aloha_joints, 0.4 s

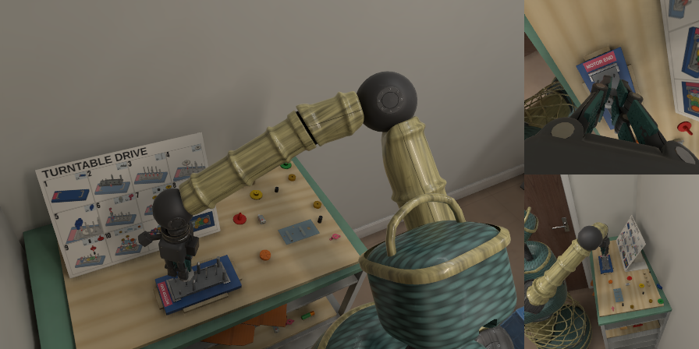R joints 134 -4 63 106 -47 -58 31, 514 258 111, 0 0 -100, 82 -58 0, 12. Torso joints 483. Camera -80 359 1059, 63 -32 -71, -37 -92 8
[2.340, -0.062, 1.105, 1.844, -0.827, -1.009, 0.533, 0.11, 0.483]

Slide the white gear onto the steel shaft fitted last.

[2.334, -0.069, 1.094, 1.848, -0.834, -0.993, 0.536, 0.08, 0.483]
